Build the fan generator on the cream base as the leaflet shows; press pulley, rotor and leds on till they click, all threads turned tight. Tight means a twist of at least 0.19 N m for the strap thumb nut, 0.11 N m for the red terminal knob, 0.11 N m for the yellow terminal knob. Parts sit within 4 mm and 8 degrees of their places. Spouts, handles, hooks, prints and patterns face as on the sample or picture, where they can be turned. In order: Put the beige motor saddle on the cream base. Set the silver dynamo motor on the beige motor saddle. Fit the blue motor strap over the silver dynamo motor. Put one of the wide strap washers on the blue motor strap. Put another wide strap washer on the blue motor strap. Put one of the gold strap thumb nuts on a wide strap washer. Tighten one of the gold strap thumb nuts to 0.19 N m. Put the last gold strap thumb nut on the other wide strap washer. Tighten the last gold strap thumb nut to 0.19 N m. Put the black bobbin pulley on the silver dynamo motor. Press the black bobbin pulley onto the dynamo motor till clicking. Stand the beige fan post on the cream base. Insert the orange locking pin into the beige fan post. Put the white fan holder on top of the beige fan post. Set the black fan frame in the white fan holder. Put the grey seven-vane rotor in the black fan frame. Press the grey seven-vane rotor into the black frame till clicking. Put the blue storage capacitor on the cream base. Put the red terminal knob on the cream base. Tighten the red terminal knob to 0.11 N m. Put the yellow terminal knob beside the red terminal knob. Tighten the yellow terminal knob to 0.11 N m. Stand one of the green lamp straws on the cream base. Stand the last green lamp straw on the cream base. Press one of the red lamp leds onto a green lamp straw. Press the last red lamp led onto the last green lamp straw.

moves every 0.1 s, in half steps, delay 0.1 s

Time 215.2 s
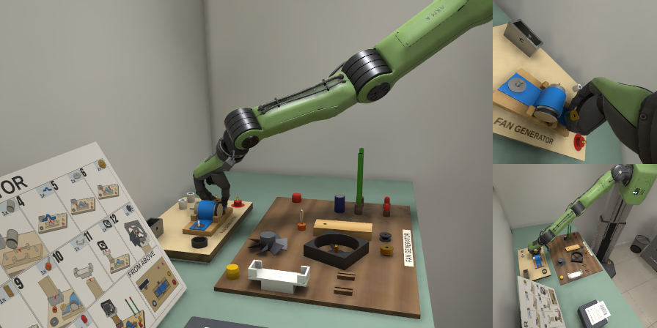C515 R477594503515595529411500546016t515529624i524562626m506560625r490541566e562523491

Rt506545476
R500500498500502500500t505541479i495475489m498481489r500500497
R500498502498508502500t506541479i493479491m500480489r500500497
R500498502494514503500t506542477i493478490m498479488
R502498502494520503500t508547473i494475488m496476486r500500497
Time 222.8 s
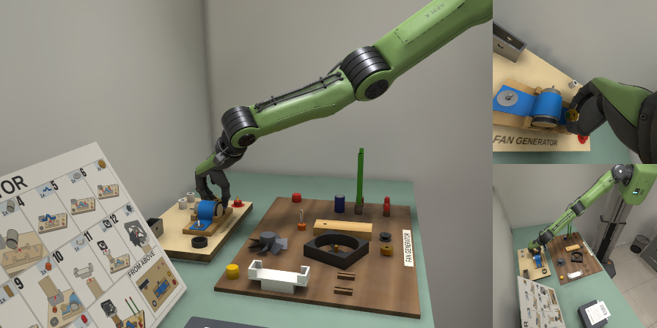C515 R478594503515597519422500562022t515528624i524566625m506565625r490540566e560522489

Ri500496500m500496500
Rt500499500i500496500m500496500
Ri500499500m500500501
Rt502520494i499492498m499492497r500500499
Rt504539483i497483493m499483491r500500497
Rt507549470i496475488m499476485
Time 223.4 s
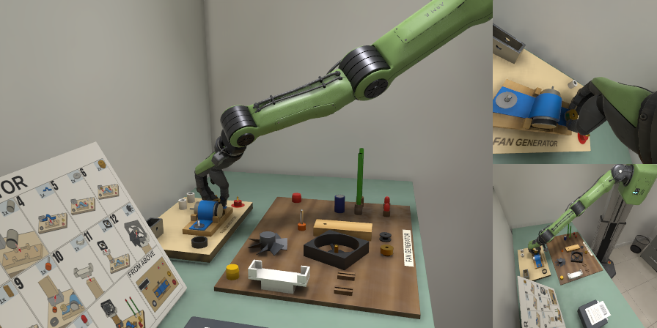C515 R478594503515597519422500562015t515532624i524563625m506561625r490540565e560522488

R500500500500502502500t507547471m499477486r500500497
R500498502497508504500t507547471i496474488m499476487r500500497
R499498504495514505500
R499498504493518505500r500500497
R499500504493520507500
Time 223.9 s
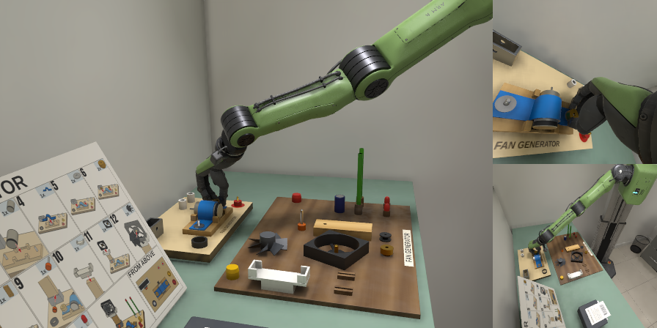C515 R478594503513598514428500570014t514533624i524562624m506561625r490540560e559521488

R500500502493520507500t509547470r500501497
R500500502493520507500
R499500504493520507500
R502500502495520507500i495476489r500501499
R502500502495520507500
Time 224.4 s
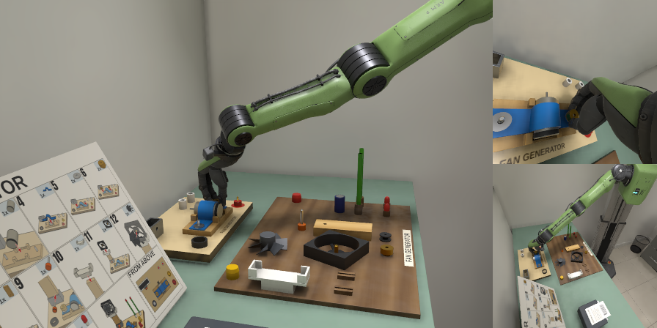C515 R478594503509599507442500581012t511533623i527559624m507561625r490542557e558520487

R502500502495520507500
R502500502495520507500t513547470i492480491m498475486r500501499
R500500502495520507500
hold
Rt515547469i492479489
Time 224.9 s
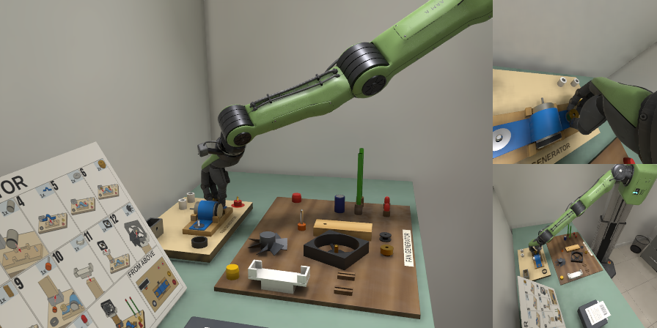C515 R478594502504600502453500588011t510533623i527559624m506561625r490543556e558520486

R500500502500502500500
R500500502
Rt515547469m499475485
R498500502500502502500i489480489
R498500502497510506500
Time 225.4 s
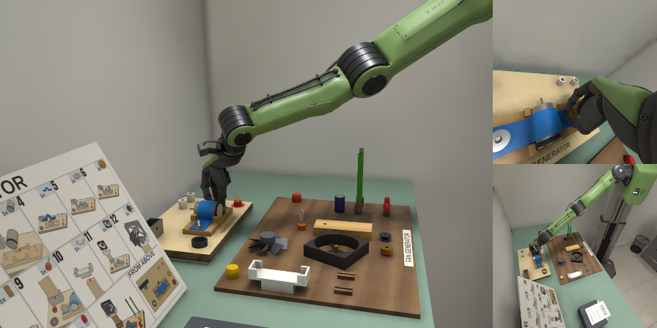C515 R478594502504600502454500589010t512534623i529557623m505561625r490543556e558520486

R500500502495520509500
R503500505494526511500t515547469i493476488
R503500505496526512500
R502500502497518508500
R502500502t513547469i494473486m501477487
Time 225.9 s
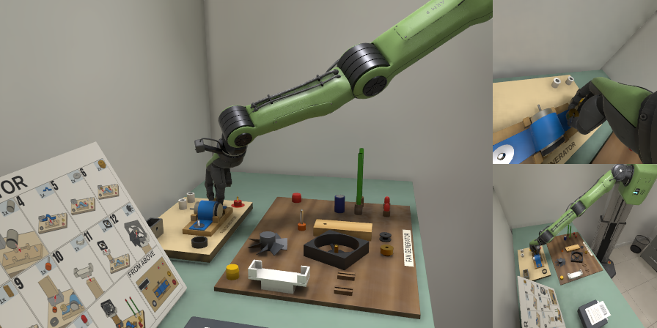C515 R478594502495600498470500596012t515534623i525561625m504559624r490543556e558520486

hold
hold
R502500502499508506500
R502500500499516510500
R502500500496520512500
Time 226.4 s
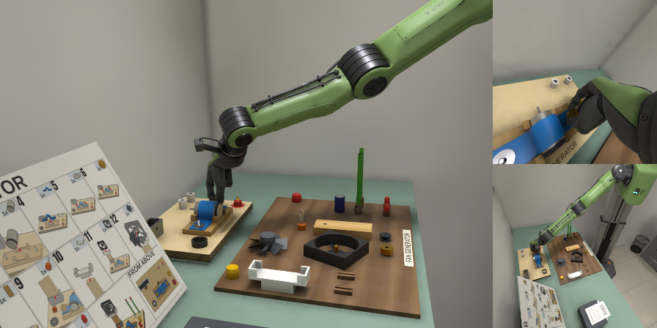C515 R478594502491600498475500597011t516534623i525561625m504559624r490543556e559521487

R502500502496520512500
R502500500496520514500t510547469m501479488
R502500500498520514500
R502500500498520516500
R504500501498518514500
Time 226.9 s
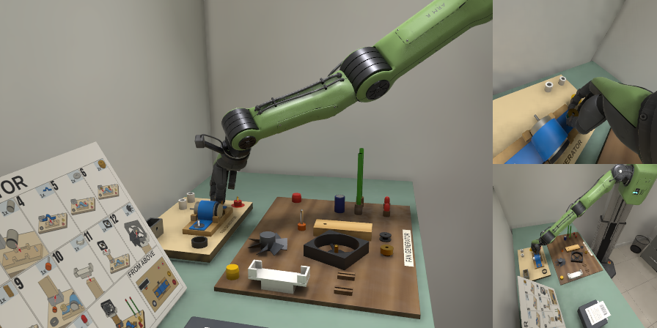C515 R478594502480598498491501600011t517533624i525561625m504558623r490543556e560523488

R502500500499512510500t509547469i494472485m501480490
hold
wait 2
R502500500500502500500t505527488i496485494m501489495
R500500500500500500500t501500500i501500500m500499500
Rt500499500i500501500m500501500
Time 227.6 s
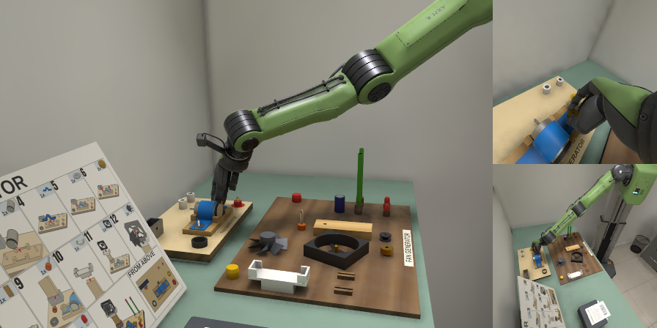C515 R478594502476597498495501600013t517532624i525562625m503559623r490543556e561523489

R500500502500500498500t500498500i500503500m500502500
R500500502501496494500t500498499i500503499m500504500
R498500502501490490500t500492500i500508500m500509501r500499502
R496498501502482484500t499492500i499508500m502510502r500499505
R496496501505472478500i499503501m502506502r500497506
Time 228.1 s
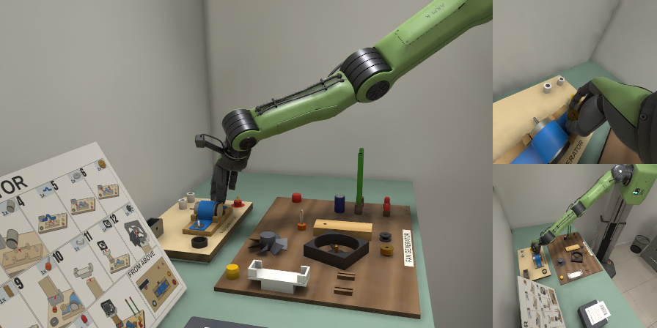C515 R478594503483599497488501599030t516524624i525571625m503567624r490542558e559522487

R496498499508458473500t499499500m502503501r500498506
R494498497510446471500m502501500r500499505
R494500497514438470500
R494500497516436472500
R496500497515442478500r500500501
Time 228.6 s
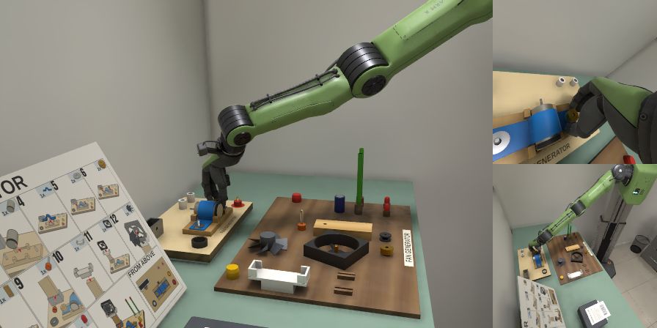C515 R478594503508599506444500583032t516523624i524570626m506570625r490540565e558520487

R496500497515452482500i499500500
R499500496512462488500
R499500496509472491500t499503501i500495500m500496501
Ri500494500
Rt500504500i500494500m500495500
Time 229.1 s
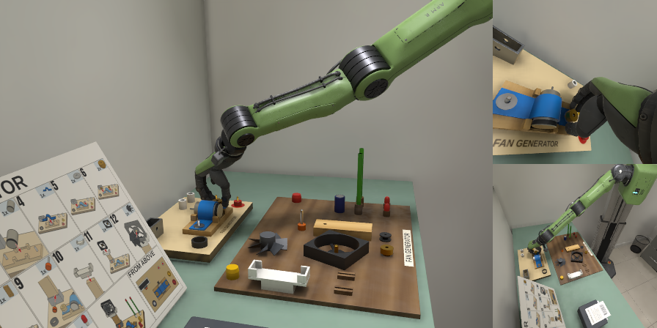C515 R478594503515597519422500562026t515525625i524565626m506567626r490540566e560522489

Rt500506500i500494500m500494500
Rt500506500i500494500m500494500
Ri500499500m500494500
Rt500501499i500497499m500498499
Rt502521493i498487495m499490495r500501499
Rt504536484i496479492m499483491r500500497
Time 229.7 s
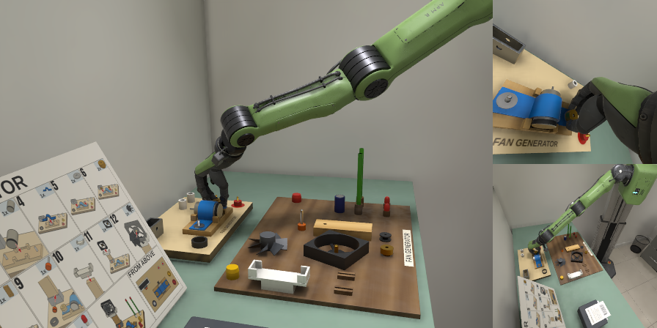C515 R478594503515597519422500562019t515529625i524563626m506562626r490540566e560522489

Rt505538482i496478491m499482491
Rr500500497
R500498500500502502500r500500497
R500498500497508504500t505538481i494478491m499482491
R498498502495514505500t506542477i493476489m499480489r500500497
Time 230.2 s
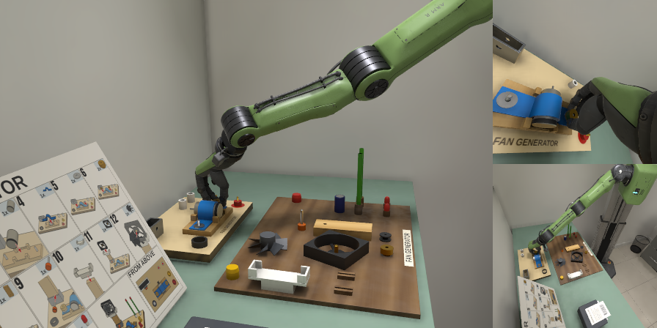C515 R478594503514597518423499564014t515531624i525561626m507560625r490540561e560522489

R498500502493518505500t506542477i495475489r500501497
R500498502493520505500t507543476
R500498502493520507500t509546472i492477489m503480489r500501498
R501498504495520505500t511547470i494474487m505479487r500501498
R503496505495520507500
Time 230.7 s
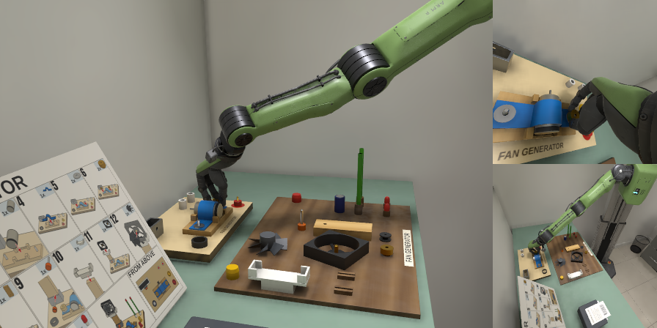C515 R477594502511599510435500576012t510532623i524559625m504560625r490542557e558520487

R501498504495520507500t513547470m501476485r500501499
R501498504495520507500
R501498504495520505500
R501498504495520507500
R503498505495520507500
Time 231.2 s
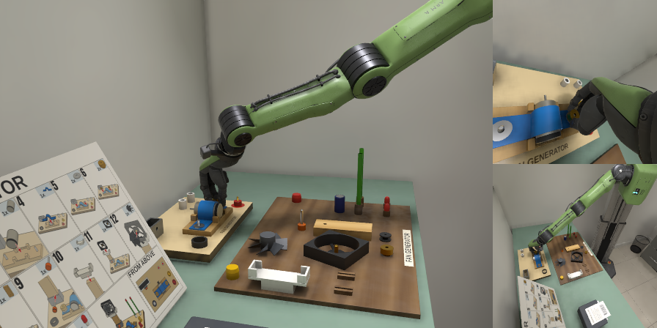C515 R478594502505600504448500586011t508533623i525558625m505561625r490542556e558520486

R503498505497514504500t516547471r500501500
hold
Rt518546470i493474486
R501498504500502500500
hold
R502498502500504500500t519547470
R504498503497516506500
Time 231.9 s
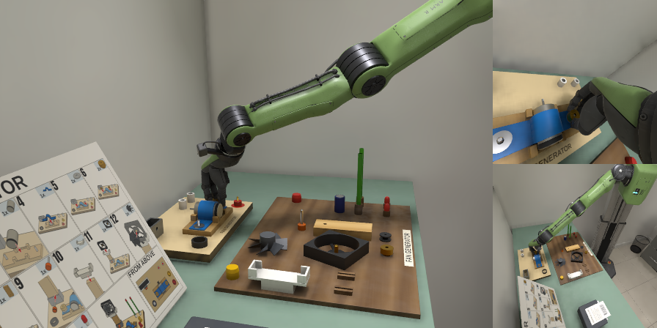C515 R478594502503600502453500588011t508533623i526557625m505561624r490543556e558520486

R504498503495526509500
R504496503495520507500
R504496503497510504500t520547469i493474485
hold
hold
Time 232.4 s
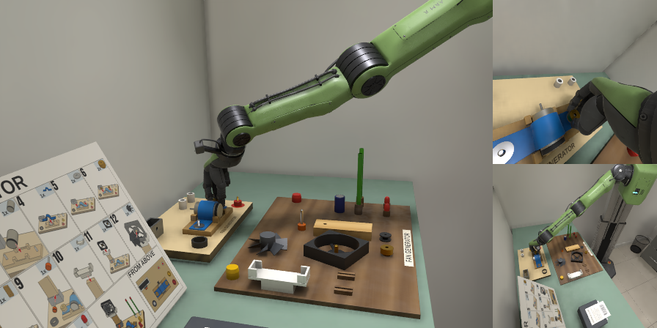C515 R477594502498600499464500593011t508534623i526557625m505562624r490543556e558520486

R504498503500498498500t521546472i493475486m500475487
R504498501501496496500t511522492i496488495m500488495
R504498503500496498500t500499500i500501500m501500500
R502498502500496498500t500498500i500502500m501502500
R504498503503490492500t500497500i500503500m500503500
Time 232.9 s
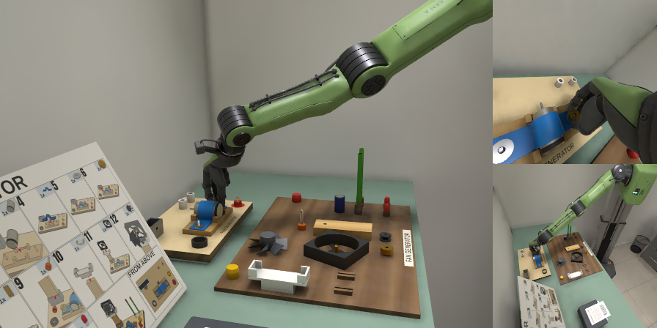C515 R477594502500600500460500592014t507532623i526558625m505563625r490543556e558520486

R504498503506480489500t501497500i500503500m500503500
R502498502508468485500t503491500i499509499m500509500r500499503
R498500500510460483500t505492501i498510499m501506500r500497506
R497500495512456484500t505495501i497508500m501503500r500497507
R497500495512456486500t504499501i498503501r500498506
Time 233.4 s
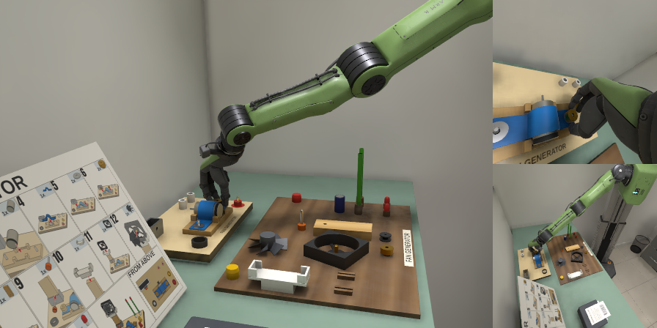C515 R478594503511599508439500579032t511523624i525570625m506571625r490541560e558520487

R499500496512464488500r500500504
R498500498509472491500t502505500i500497500m500497500r500500503
R500500498i500494500m500496501
Rt501505500
Rt501504500i500495500m500496500
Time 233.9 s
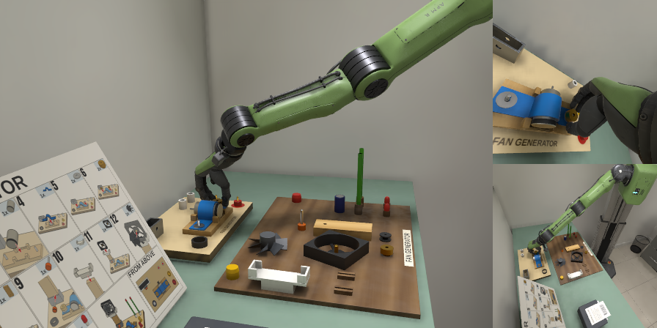C515 R478594503515597519422500562025t515527624i524567626m506567626r490540566e560522489

Ri500494500m500494500
Rt500503500i500494500
Rt500498500i500499500m500495500
Rt501508498i499494498m500496498
Rt503529489i497484494m499487493r500500497
Rt505539482i497479491m499483490
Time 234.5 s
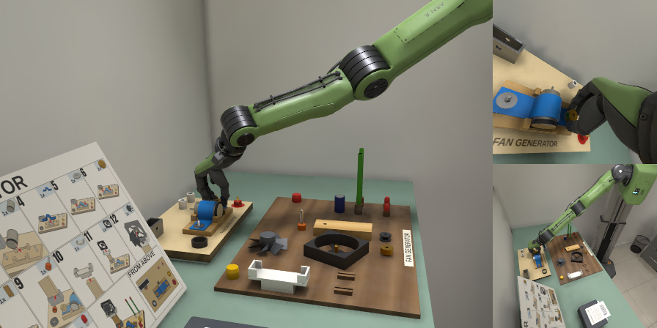C515 R478594503515597519422500562016t515530624i524562625m506560625r490540566e560522489

Rt505537483i497480492m499484492r500500497
R500498500500502502500i496479492m500484492r500500497
R500498500497508504500t505539480i495478491m500482491
R498498502495514505500r500500497
R500500502493518505500t505535483i496480491m501485492r500501497
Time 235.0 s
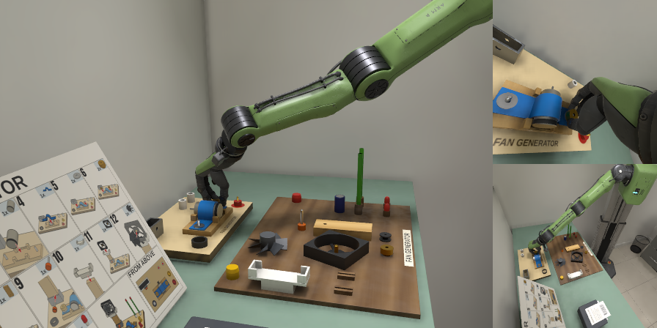C515 R478594503514597517424500565013t515532623i525561625m503558624r490540561e560521488

R500498502493520505500t506538481i494480491m503486493
R500498502493520507500t507542477i494477489m502484491r500501497
R500500502493520507500t507541478
R501500504495520507500t509542477i497476489m502482490r500501498
R504498503495520507500t512546472i503472487m505482490
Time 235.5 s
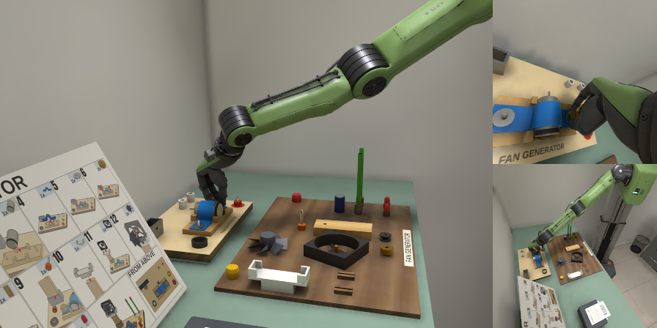C515 R477594503510599508438500578013t510531623i517562625m500556623r490542557e558520487

R504498503495520507500t512548470i501471486r500501499
R496500499495518507500i495470485m503489494r500501499
R494500499495518507500t509546471i494469485
R494498499495518507500
R494500499
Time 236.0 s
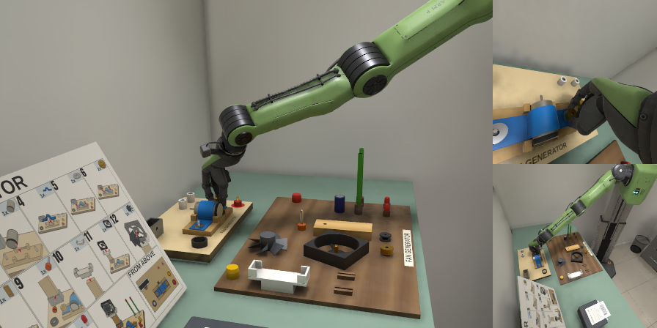C515 R479594503505600503451500587009t512533623i525562625m504552622r490543555e558520486

R494500499498504502500
hold
hold
R496500499497510506500t511546471i493469484m501490495
R498500500496520512500
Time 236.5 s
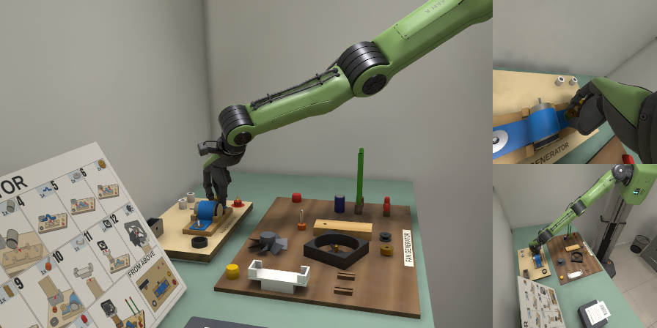C515 R479594503504600502455500589008t512533623i526561625m504552622r490543555e558520486

R498500500497516510500
hold
hold
R494502499501490494500t511538481i495476489m501491496
R494502497503478490500t504514496i498491497m501497499
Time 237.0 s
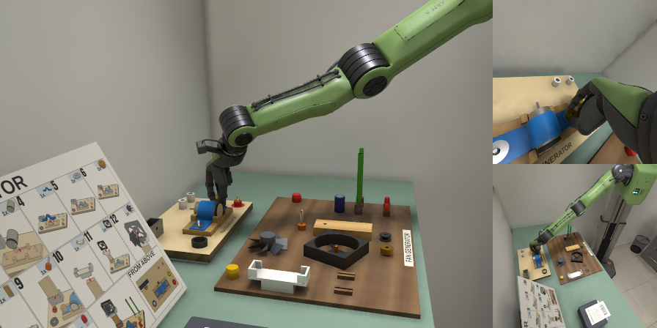C515 R479594503500600501463499593008t511534623i525562626m504553622r490543555e558520486

R494502497506472489500t500499500i501500500m500501500
R494502497506474489500t499498500i502501500m500503500
R494502497503482492500t499498499i501502500m499504500
Rt499497499i500503500m499505501
Rt501490500i500509499m500515502r500498504
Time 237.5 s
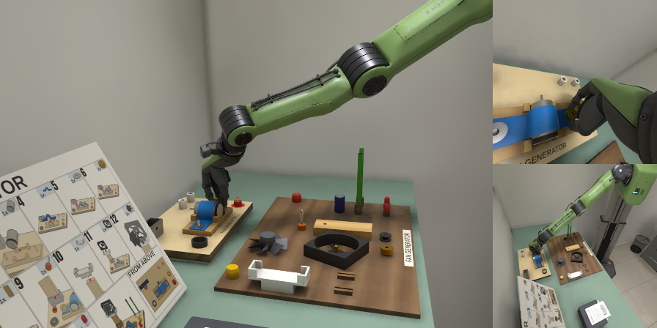C515 R479594503508600505446500584015t511530623i525565626m503555622r490543555e558520487

Rt503491501i499507500m500518503r500499505
Rt503494502i499504500m503516503r500500507
Rt502499501m503505501r500499506
R503484496505500497500t501498501i500503500m502503501r500499505
R509458491511498491500t501498500m501501500
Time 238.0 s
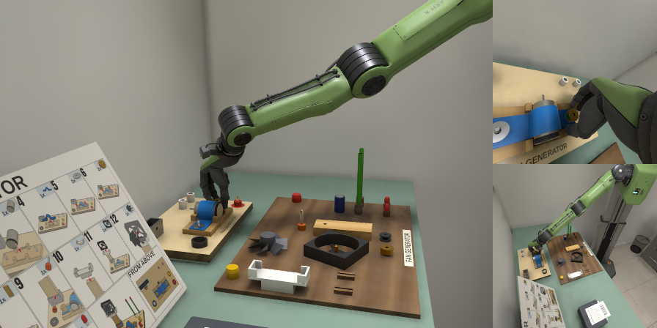C515 R478594503508600505446500584036t514521624i524572626m506574625r490541564e558520487

R523448481516492486500r500499502
R541462469517482480500
R554480463517474478500
R556490461515470478500
R556494461513466482500
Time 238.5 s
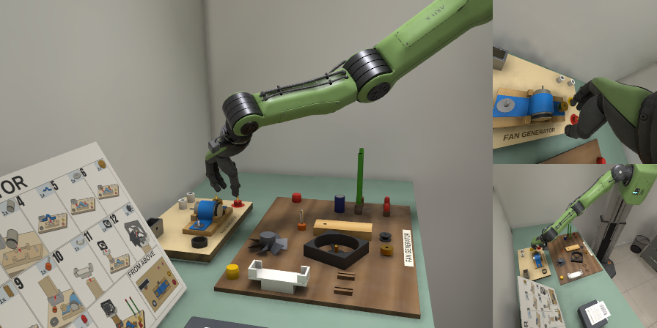C515 R487585497520596521434497575041t515519624i524575626m506575625r490540566e565526494

R552496461510464485500
R552498463510462489500
R551498465507462491500
R551498467507462493500
R549496467505462495500
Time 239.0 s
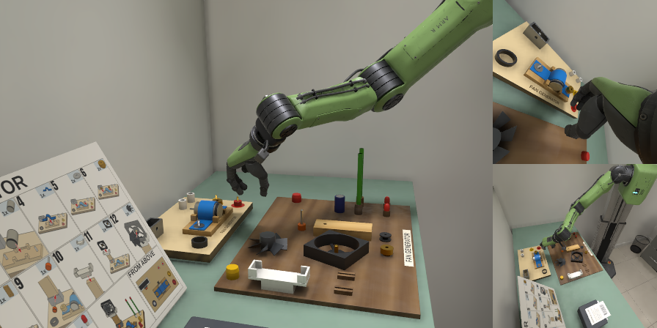C515 R501583488520591537413499549041t515519624i524575626m506575625r490540566e574531503

R547496468503460496500
R549498467503460496500
R549498467503460496500
R549498467501460496500
R551496467500460498500
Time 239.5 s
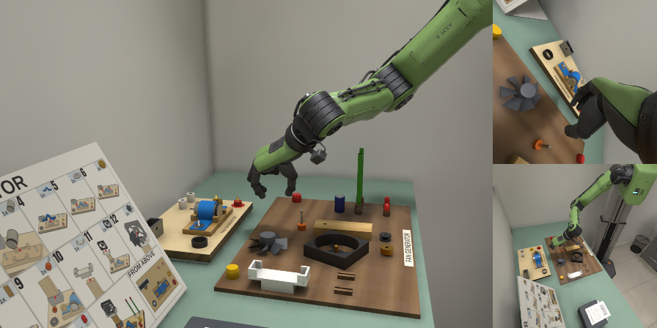C515 R515582480506589545401501511041t515519624i524575626m506575625r490540566e583532514

R553498467498462498500
R555498465498460498500
R555498465499460496500
R558496464499460496500
R562496462497460495500
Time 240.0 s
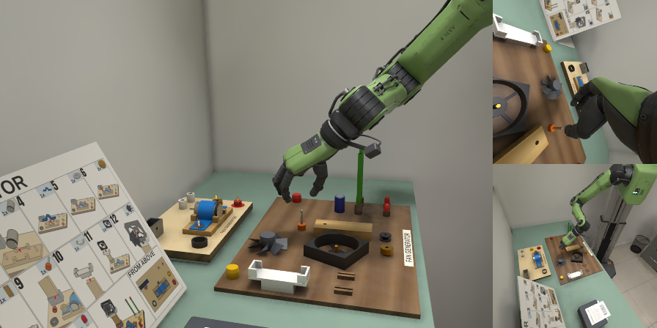C515 R528581472492590544403504476041t515519624i524575626m506575625r490540566e590530522

R566496461495460495500
R570496459493462495500
R573496458491462495500
R577496454491462495500
R584496451489462494500
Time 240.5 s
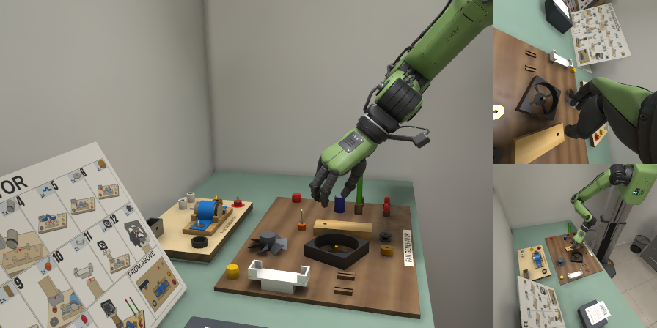C515 R543579462483592535416505446041t515519624i524575626m506575625r490540566e599530529

R588496450485466494500
R583494453483472494500
R570494461484478496500
R548496472488486496500
R524498487
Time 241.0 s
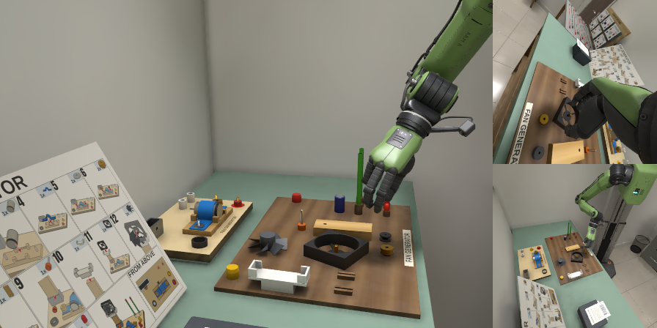C515 R563578450479596518433500426041t515519624i524575626m506575625r490540566e613534530

R506500497498498500500
hold
hold
hold
hold
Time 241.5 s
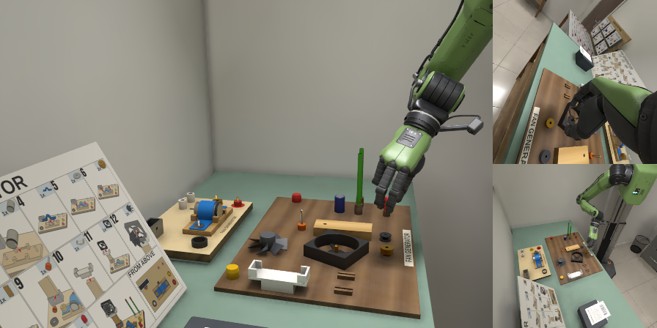C515 R564578449480597516434499425041t515519624i524575626m506575625r490540566e613533530

hold
R500510500e500510500
R500528500e500528500
R502544500e502542500
R502550500e502548498
R500548500e502548500
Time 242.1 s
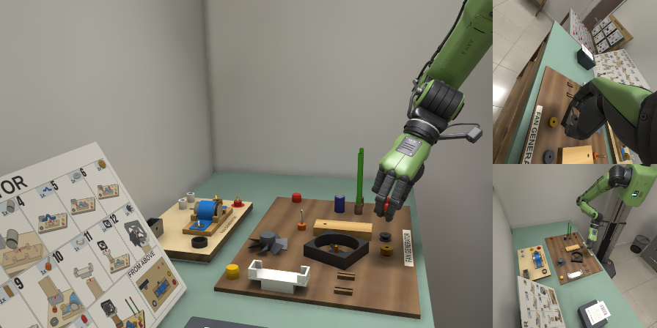C515 R564584449480597516434499425041t515519624i524575626m506575625r490540566e614541530

R500538498e498542500
R500520498e498524502
hold
hold
R498512500
